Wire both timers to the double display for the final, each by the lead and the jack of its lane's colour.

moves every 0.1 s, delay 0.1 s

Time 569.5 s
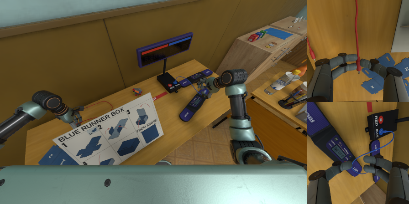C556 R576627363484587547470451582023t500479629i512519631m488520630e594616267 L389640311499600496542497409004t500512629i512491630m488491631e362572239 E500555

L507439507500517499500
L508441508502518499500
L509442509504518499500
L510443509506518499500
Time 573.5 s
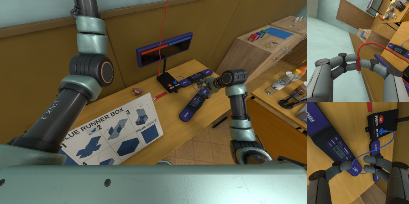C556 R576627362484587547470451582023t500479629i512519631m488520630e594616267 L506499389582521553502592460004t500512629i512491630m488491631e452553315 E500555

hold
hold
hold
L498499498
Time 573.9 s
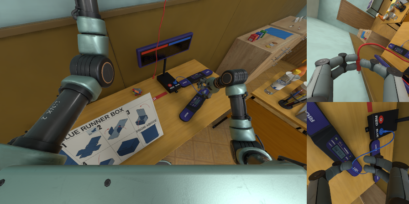C556 R576627362484587547470451582023t500479629i512519631m488520630e594616267 L506499389582521553502592460004t500512629i512491630m488491631e452553315 E500555

hold
hold
hold
L499499498
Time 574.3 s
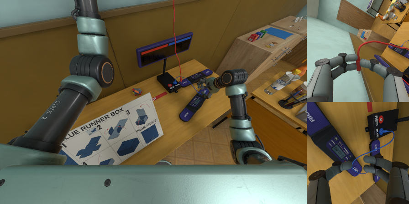C556 R576627362484587547470451582023t500479629i512519631m488520630e594616267 L505499389582521553502592460004t500512629i512491630m488491631e452553315 E500555

hold
hold
hold
hold
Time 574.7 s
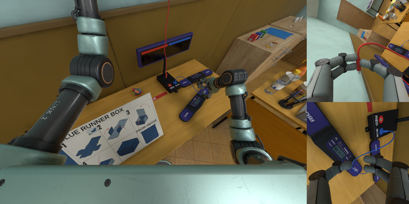C556 R576627362484587547470451582023t500479629i512519631m488520630e594616267 L505499389582521553502592460004t500512629i512491630m488491631e452553315 E500555

hold
hold
hold
hold
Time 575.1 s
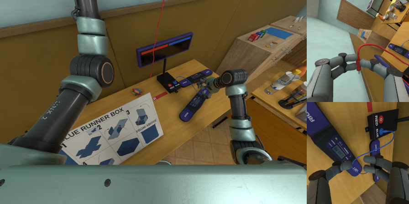C556 R576627362484587547470451582023t500479629i512519631m488520630e594616267 L505499389582521553502592460004t500512629i512491630m488491631e452553315 E500555

hold
hold
hold
hold
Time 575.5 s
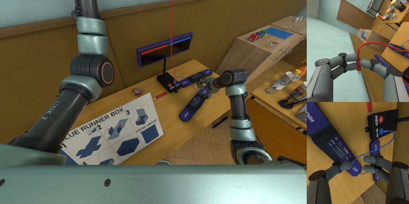C556 R576627362484587547470451582023t500479629i512519631m488520630e594616267 L505499389582521553502592460004t500512629i512491630m488491631e452553315 E500555

hold
hold
hold
hold
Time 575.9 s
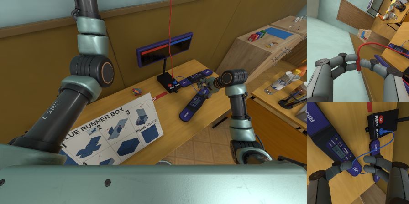C556 R576627362484587547470451582023t500479629i512519631m488520630e594616267 L505499389582521553502592460004t500512629i512491630m488491631e452553315 E500555

hold
hold
hold
hold
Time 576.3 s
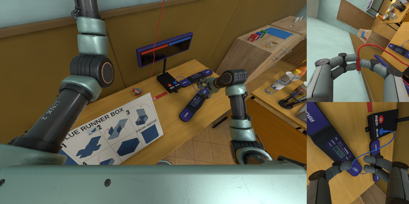C556 R576627362484587547470451582023t500479629i512519631m488520630e594616267 L505499389582521553502592460004t500512629i512491630m488491631e452553315 E500555

hold
hold
hold
hold
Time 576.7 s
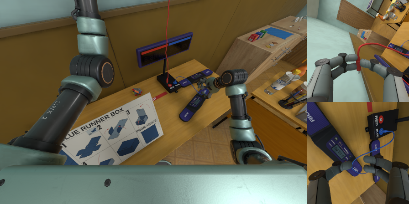C556 R576627362484587547470451582023t500479629i512519631m488520630e594616267 L505499389582521553502592460004t500512629i512491630m488491631e452553315 E500555

hold
hold
B500499500
B500494501
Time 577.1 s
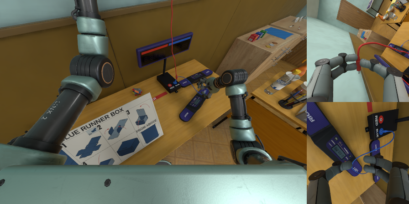C556 R576627362484587547470451582023t500479629i512519631m488520630e594616267 L505499389582521553502592460004t500512629i512491630m488491631e452553315 E500555

B499486502
B499476502
L504499498 B499467503
B499457504
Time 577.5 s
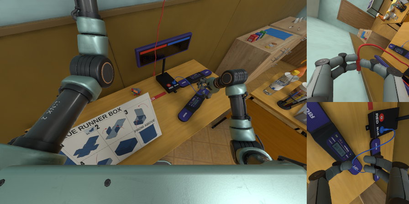C556 R577627362484587547470451582023t500479629i512519631m488520630e597616267 L505499389582520553503592460004t500512629i512491630m488491631e455553315 E500555

B498451505
B498445505
B498439506
B498433507
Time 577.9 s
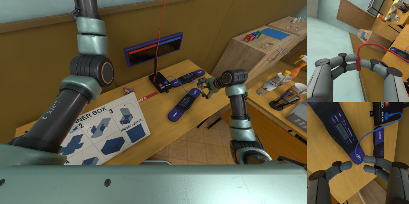C556 R576627362484587547470451582023t500479629i512519631m488520630e598616267 L505499389582520553503592460004t500512629i512491630m488491631e456553315 E500555

B497431507
B497427507
B498427507
B498429507
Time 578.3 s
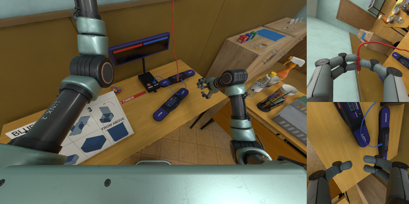C556 R576627362484587547470451582023t500479629i512519631m488520630e598616267 L505499389582521553502592460004t500512629i512491630m488491631e455553315 E500555

B498430507
B497431508
B498437507
B498441506
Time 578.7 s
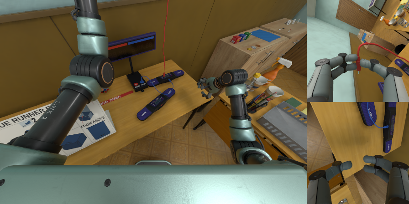C556 R576627362484587547470451582023t500479629i512519631m488520630e596616267 L505499389582521553502592460004t500512629i512491630m488491631e454553314 E500555

B498446505
B498453505
B499463504
B499470503
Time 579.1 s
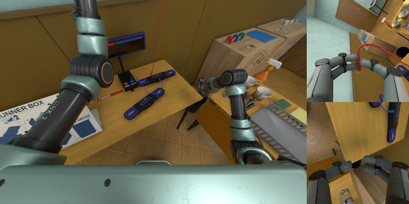C556 R575627362484587547470451582023t500479629i512519631m488520630e594616267 L505499389582521553502592460004t500512629i512491630m488491631e452553315 E500555

B499480502
B499490501
hold
hold
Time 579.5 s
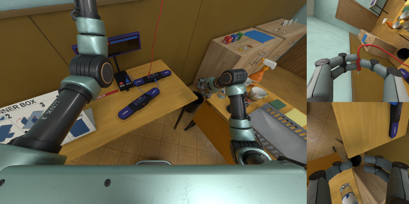C556 R575627362484587547470451582023t500479629i512519631m488520630e592616267 L505499389582521553502592460004t500512629i512491630m488491631e450553315 E500555

hold
hold
hold
hold
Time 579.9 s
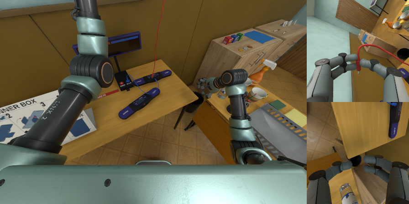C556 R576627362484587547470451582023t500479629i512519631m488520630e594616267 L505499389582521553502592460004t500512629i512491630m488491631e452553315 E500555

hold
hold
hold
hold
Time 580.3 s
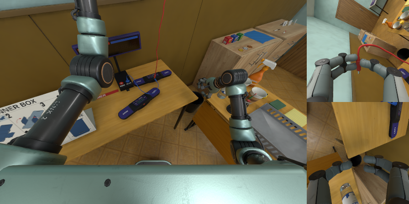C556 R576627362484587547470451582023t500479629i512519631m488520630e594616267 L505499389582521553502592460004t500512629i512491630m488491631e452553315 E500555

hold
hold
hold
hold
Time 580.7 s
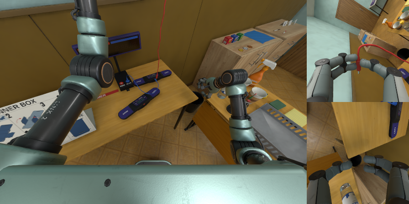C556 R576627362484587547470451582023t500479629i512519631m488520630e594616267 L505499389582521553502592460004t500512629i512491630m488491631e452553315 E500555

hold
hold
hold
hold
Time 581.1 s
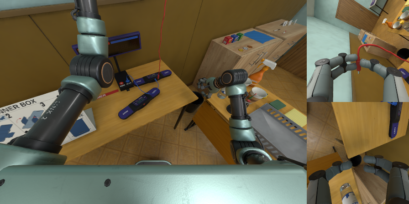C556 R576627362484587547470451582023t500479629i512519631m488520630e594616267 L505499389582521553502592460004t500512629i512491630m488491631e452553315 E500555

hold
hold
hold
hold
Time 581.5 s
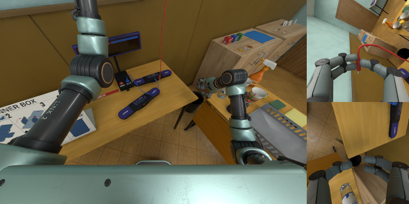C556 R576627362484587547470451582023t500479629i512519631m488520630e594616267 L505499389582521553502592460004t500512629i512491630m488491631e452553315 E500555

hold
hold
hold
hold
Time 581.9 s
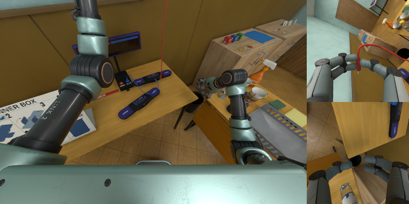C556 R576627362484587547470451582023t500479629i512519631m488520630e594616267 L505499389582521553502592460004t500512629i512491630m488491631e452553315 E500555

hold
hold
hold
hold
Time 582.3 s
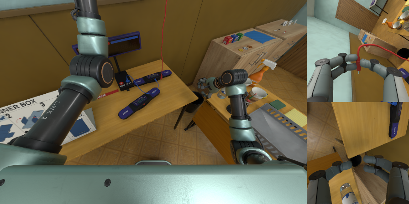C556 R576627362484587547470451582023t500479629i512519631m488520630e594616267 L505499389582521553502592460004t500512629i512491630m488491631e452553315 E500555

hold
hold
hold
hold
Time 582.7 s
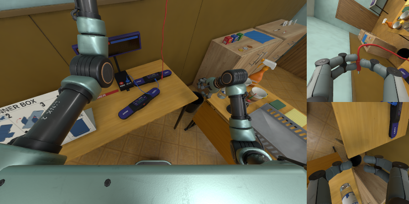C556 R576627362484587547470451582023t500479629i512519631m488520630e594616267 L505499389582521553502592460004t500512629i512491630m488491631e452553315 E500555

hold
hold
hold
hold
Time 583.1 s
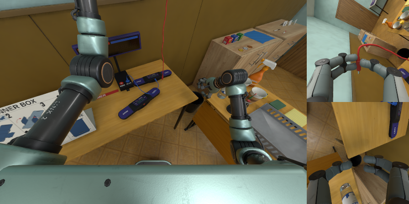C556 R576627362484587547470451582023t500479629i512519631m488520630e594616267 L505499389582521553502592460004t500512629i512491630m488491631e452553315 E500555

hold
hold
hold
hold
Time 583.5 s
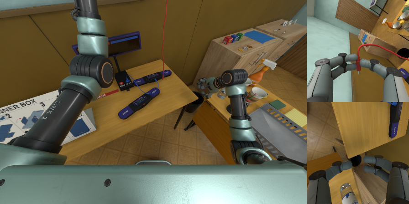C556 R576627362484587547470451582023t500479629i512519631m488520630e594616267 L505499389582521553502592460004t500512629i512491630m488491631e452553315 E500555

hold
hold
hold
hold
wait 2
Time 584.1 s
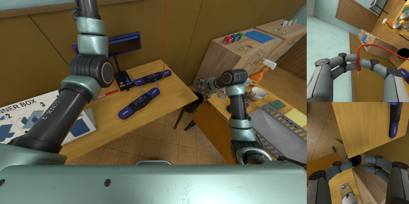C556 R576627362484587547470451582023t500479629i512519631m488520630e594616267 L505499389582521553502592460004t500512629i512491630m488491631e452553315 E500555

L506500500500503499500
L515502503500507497500
L523505505499509496500
L528508506499511496500
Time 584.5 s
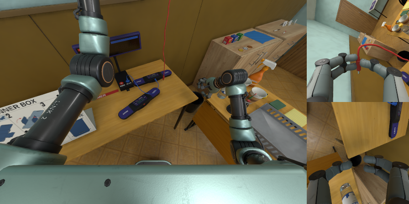C556 R576627362484587547470451582023t500479629i512519631m488520630e594616267 L511500390587518546502591460004t500512629i512491630m488491631e453552315 E500555

L531512506499512496500
L533515505499513495500
L531520504499512495500
L528523503499510496500
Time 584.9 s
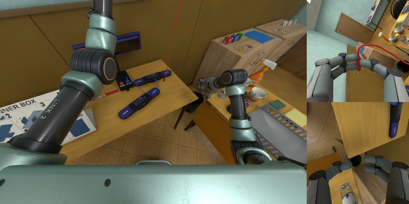C556 R576627362484587547470451582023t500479629i512519631m488520630e594616267 L525506393595513529500591458004t500512629i512491630m488491631e456547314 E500555

L523526502499507497500
L518526501499505498500
L514527500
L511525499500501500500
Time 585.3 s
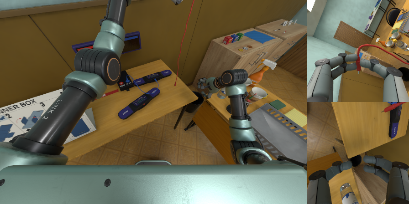C556 R576627362484587547470451582023t500479629i512519631m488520630e594616267 L534518394597511521500590457004t500512629i512491630m488491631e460549313 E500555

L508525499
L505525499
L503525499
L501523498
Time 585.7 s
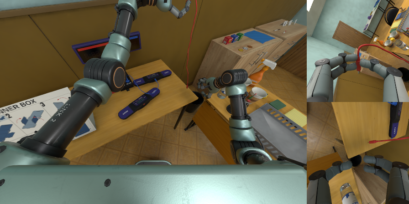C556 R576627362484587547470451582023t500479629i512519631m488520630e594616267 L537529395597511521500590457004t500512629i512491630m488491631e462557312 E500555

L499522497
L497522497
L495522496
L494521496
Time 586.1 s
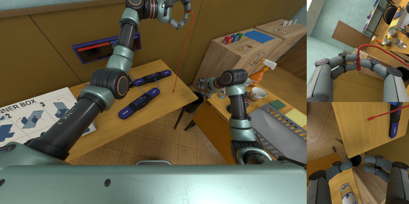C556 R576627362484587547470451582023t500479629i512519631m488520630e594616267 L537538394597511521500590457004t500512629i512491630m488491631e462565311 E500555

L492522495
L489522494
L486524492
L484524491
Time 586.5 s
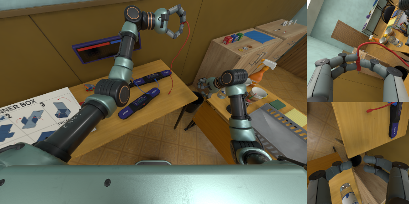C556 R576627362484587547470451582023t500479629i512519631m488520630e594616267 L533548392597511521500590457004t500512629i512491630m488491631e461575309 E500555

L480525489
L477524488
L472524487499499500500
L468523486498498501500
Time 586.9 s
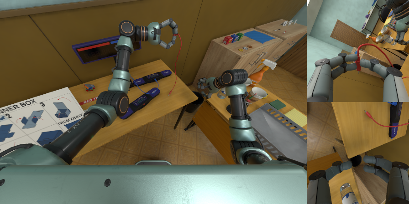C556 R576627362484587547470451582023t500479629i512519631m488520630e594616267 L524559388597511522500590456004t500512629i512491630m488491631e458588304 E500555

L464524484498497502500
R498500500 L462524483497496502500
R490504504497500498500 L460525483496495502500
R479509509494499497500 L460523483496494503500
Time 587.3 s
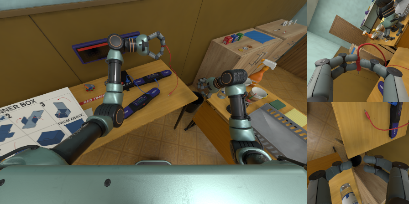C556 R575628363485588545470452582023t500479629i512519631m488520630e591617268 L509569382595515527500588452004t500512629i512491630m488491631e450601297 E500555

R468514515489498495500 L459524484495493503500
R461518519484498492500 L460524484494493503500
R457519521481497491500 L463522485494493503500
R456519521480497491500 L465520485494492504500
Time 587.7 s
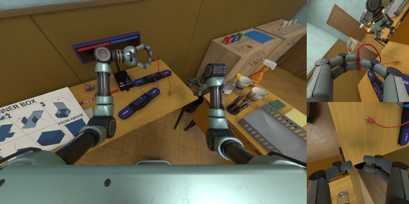C556 R560636370492596525463473589023t500479629i512519631m488520630e565615284 L493579376591522536501584446004t500512629i512491630m488491631e440611288 E500555

R462517518483497492500 L469519486494492503500
R466515516486497493500 L471518486494492503500
R474513512490498495500 L475515488495493503500
R480510509494499497500 L479512490496494502500
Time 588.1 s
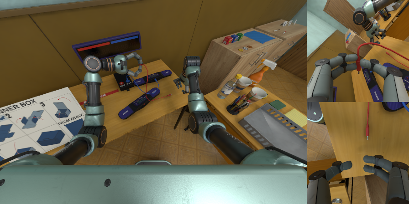C556 R546642377501600504458497591023t500479629i512520631m488520630e550602297 L480587370585529544504579439004t500512629i512491630m488491631e430617280 E500555

R489506504497500498500 L487507494498496501500
hold
hold
L502499499
